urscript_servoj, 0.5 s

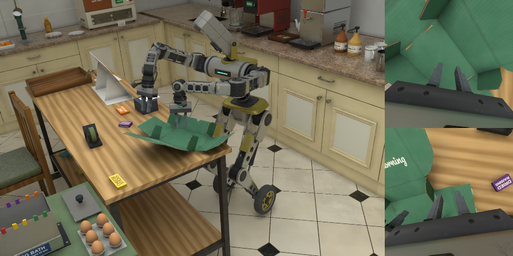R joints 121 24 -118 74 -70 71 -141, 581 -145 962, 29 3 -96, 8 -100 0, 30. L joints 99 14 -92 79 -92 92 -70, 513 44 893, 16 9 -98, 71 -70 5, 30. Torso joints 291. Base. Camera 1684 1322 1781, -62 -63 -46, -68 73 -8
servoj([2.1033, 0.4249, -2.0666, 1.2986, -1.2184, 1.2460, -2.4563]) # right
rq_move(186) # right
servoj([1.7238, 0.2498, -1.6143, 1.3853, -1.6083, 1.6106, -1.2199]) # left
rq_move(186) # left
set_torso([0.291])
set_base([0.000, 0.000, 0.0000])

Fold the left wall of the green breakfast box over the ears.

servoj([2.0089, 0.2293, -2.0367, 1.1906, -1.2664, 1.1551, -2.4138]) # right
servoj([1.7792, 0.5543, -1.6119, 1.5084, -1.6993, 1.5163, -1.9663]) # left
set_base([0.000, 0.000, -0.0003])
